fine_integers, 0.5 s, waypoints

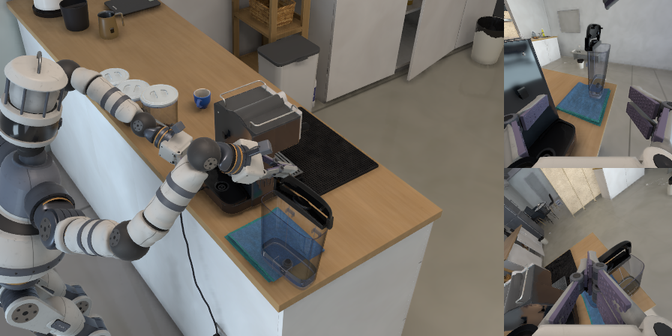R 473 -552 346, 85 -9 -51, -36 -81 -46, 0. L 427 -302 189, 40 -87 -29, -91 -41 -1, 120. Camera -193 -1360 1223, 44 63 -64, 82 -57 1
47275,-55188,34574,-24107,8386,-14151,0,42657,-30208,18932,17723,-11520,13227,12000

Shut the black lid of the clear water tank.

53534,-54081,33074,-24111,8427,-14244,0,42693,-30276,19017,17722,-11518,13223,12000
